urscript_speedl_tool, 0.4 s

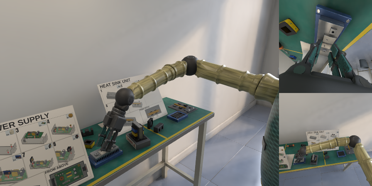R -168 497 720, -41 84 -35, 66 1 -76, 30. Base. Camera 566, -1 33 94, 100 2 0

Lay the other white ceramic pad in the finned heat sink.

speedl(in_tool([-0.001, -0.001, -0.001, 0.00, 0.00, 0.00]), a=5)
rq_move(152)
set_base([0.000, 0.000, 0.000])
